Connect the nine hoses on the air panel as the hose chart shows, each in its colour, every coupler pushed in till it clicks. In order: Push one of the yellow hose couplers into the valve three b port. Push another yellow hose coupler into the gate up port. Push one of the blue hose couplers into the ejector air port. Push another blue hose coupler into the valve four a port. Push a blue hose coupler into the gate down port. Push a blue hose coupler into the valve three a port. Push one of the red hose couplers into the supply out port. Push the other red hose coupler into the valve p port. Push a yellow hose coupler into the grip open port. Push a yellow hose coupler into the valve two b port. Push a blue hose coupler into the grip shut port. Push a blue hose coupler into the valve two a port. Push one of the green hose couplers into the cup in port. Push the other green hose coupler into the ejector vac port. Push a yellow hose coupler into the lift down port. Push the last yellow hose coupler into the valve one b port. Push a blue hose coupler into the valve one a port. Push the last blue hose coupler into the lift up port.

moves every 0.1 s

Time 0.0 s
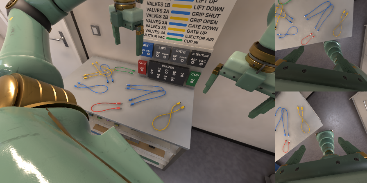C548 R563569299500600500570500428110e596511234 L491556353500600499569500428110e425528343 E545547

L500500499500500500460
L506507500502500498460
L515520501505501495460
R500499499 L523531502507502493460
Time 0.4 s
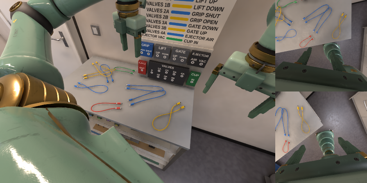C548 R563569299500600500570500428110e596511234 L496563354504600504568500427046e425530344 E545547

L529537503508502491466
L532539503509502490500
L532540503509502490500
L532541502509503489500
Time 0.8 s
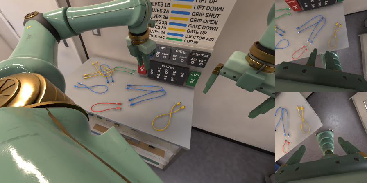C548 R563569299500600500570500428110e596511234 L510580355518597516566500425028e428536346 E545547

L533541502510503489500
L533540502510502489500
L532539502509502489500
L530538502508503489500
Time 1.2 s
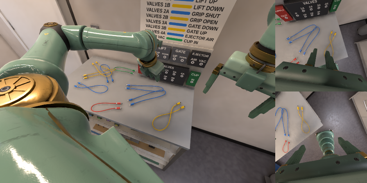C548 R563569299500600500570500428110e596511234 L522596356531591527564500423028e433544348 E545547

L527534501508503490500
L523529501507502491500
L521525501506501492500
L514517500504501495500e509507502
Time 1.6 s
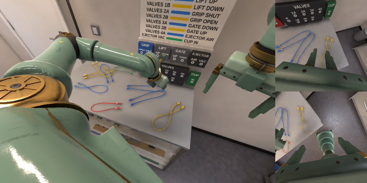C548 R563569299500600500570500428110e596511234 L534611356544583534562500421028e439551349 E545547

Le504501501
L501500500501500499500
hold
hold
hold
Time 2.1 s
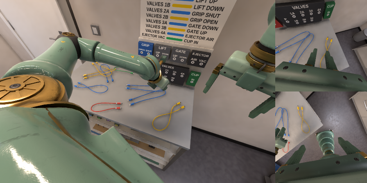C548 R563568299500600500570500428110e596511234 L535611357545582535561500421028e440552350 E545547

R498501500501502502500
R495502500501504505500e503503499
R491503501502506508500e504503498
R488503501502509511500e507505495
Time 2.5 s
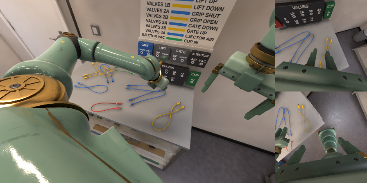C548 R561570300493600502565506425110e598512233 L535612357545582535561500421028e440552349 E545547

R485503501502512514500e510509493
R482502503502516518500e512511491
R480499504502519522500e514513489
R478496505500523525500e515514487
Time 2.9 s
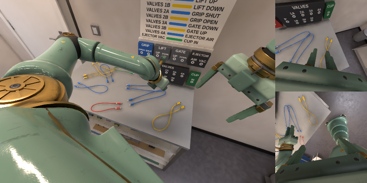C548 R555571301473596508547521414110e602517230 L535612357545582535561500421028e440552349 E545547

R477491506498527529500e515516487
R478486509496530533500e516519485
R482480511493533536500e517520481
R489474513490535539500e516521481
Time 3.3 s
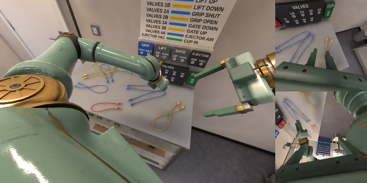C548 R544565305436572527487524404110e609524223 L535612357545582535561500421028e440552349 E545547

R497470516486537543500e516523479
R508468518483538547500e515524477
R521469520480539550500e514525475
R535473520477539553500e513524472
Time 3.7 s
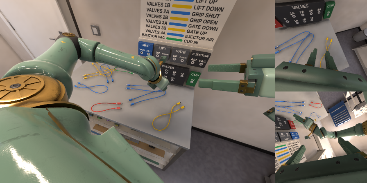C548 R546553312423537552439481423110e615533214 L535612357545582535561500421028e440552350 E545547

R548479518476539556500
R559489515475538557500
R567501510475537558500
R573514503476537559500
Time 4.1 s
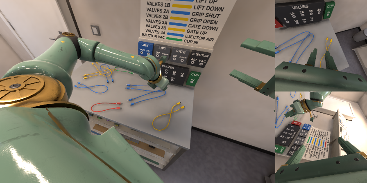C548 R573546320454504588467407487110e619542201 L535612357545582535561500421028e440552350 E545547

R574527494478536557500
R574539484479536556500e502518469
R569548475480536554500
R560553466481536550500
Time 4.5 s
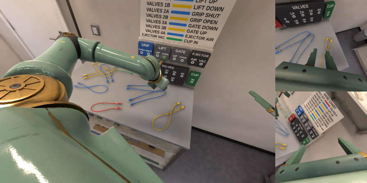C548 R604562314500514599552415512110e620550188 L535612357545582535561500421028e440552350 E545547

R551558458483536546500e498511473
R541558453484536542500
R532555450485534537500
R523550448486531531500
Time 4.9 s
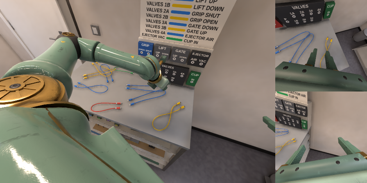C548 R623587294530547583593465486110e618554176 L535611357545582535561500421028e440552350 E545547

R515545448487529527500
R509538452488527523500
R505533455489524519500
R502526461491519514500
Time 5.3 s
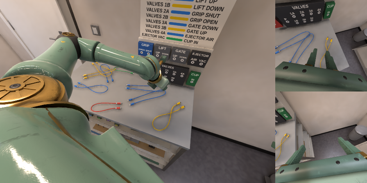C548 R628604272537572559587494452110e617555168 L535611357545582535561500421028e440552350 E545547

R500520468492515511500
R500514475493512508500
R499509483495508505500
R499505491498504503500
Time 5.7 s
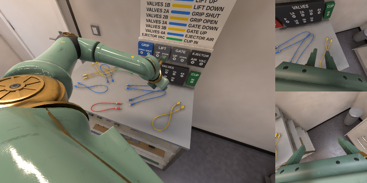C548 R628611261537581545578500437110e616555165 L535611357545582535561500421028e440552350 E545547

hold
hold
hold
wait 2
Re499504500
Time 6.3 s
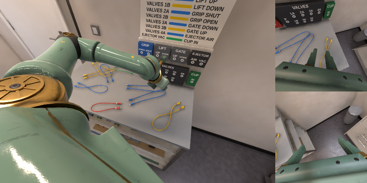C548 R628612260537582544577500436110e616555164 L535611357545582535561500421028e440552349 E545547

Re500505500 Le499502500
R499499500
R500498500e501505500 Le499505501
Re502508500 L500498500e498507501
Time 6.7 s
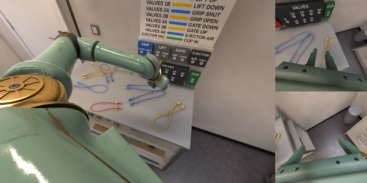C548 R627610260537582544577500436110e615555164 L534610356545582535561500421028e439551349 E545547

Re502509500 Le498509501
Re502508500 L500498500e499508502
Re503509500 Le499509502
Re503511500 Le499511502
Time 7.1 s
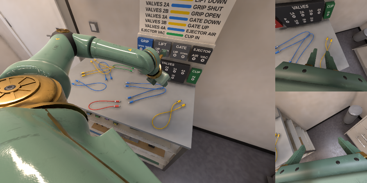C548 R626603259537582544577500436110e615552162 L533603355545582535561500421028e437548349 E545547

Re503512501 Le499512502
Re503512501 Le499512502
Re503513501 L500499499e500513502
Re503513501 Le500513503
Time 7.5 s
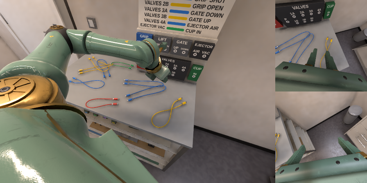C548 R624595257537582544577500436110e615550161 L531594353545582535561500421028e435546348 E545547

Re504513502 Le500513503
Re504514503 Le500514503
Re504514503 Le501514503
Re504513503 Le501514503
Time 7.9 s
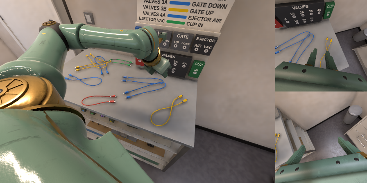C548 R622585255537582544577500436110e614546159 L529585351545582535561500421028e433542347 E545547

Re504513503 Le502513503
Re504513504 Le502513503
Re504513504 Le502513503
R500500500500501500500e504511504 Le502512503
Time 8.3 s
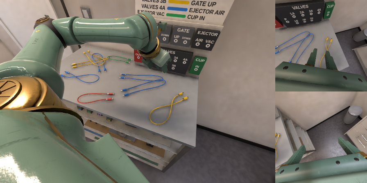C548 R620576253537582544577500436110e613543158 L527576349545582535561500421028e432539347 E545547

Re504510504 Le502511503
R500500500e504511504 L499501499e502511503
Re504512504 Le503512503
Re504510504 L500500500e503511503
